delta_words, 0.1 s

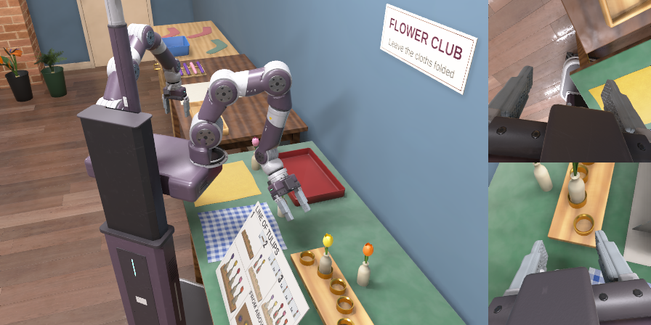R 153 911 1124, 44 68 -59, -80 0 -60, 66. L -336 859 1818, 0 100 0, 92 0 -39, 94. Base. Camera 1074, -2 53 85, 100 3 0

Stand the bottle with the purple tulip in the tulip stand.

R left 11 up 20 away 49 tipaway 0 L right 0 tipaway 0 B500500500
